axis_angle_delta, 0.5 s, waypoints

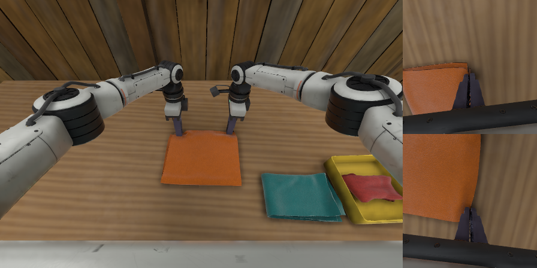R 569 -116 777, -10 4 -99, 99 -5 -10, 4. L 560 91 777, -15 -1 -99, 99 -5 -15, 3. Base. Head 0 55. Camera 141 0 1351, 58 0 -81, 0 -100 0

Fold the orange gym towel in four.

right position: -2.6 0.0 5.8; rotation: -0.14 0.99 -0.02 0.8; gripper: 0.2
left position: -2.2 0.2 5.8; rotation: -0.42 -0.90 -0.11 3.6; gripper: 0.2
base: 0.0 0.0 0.0
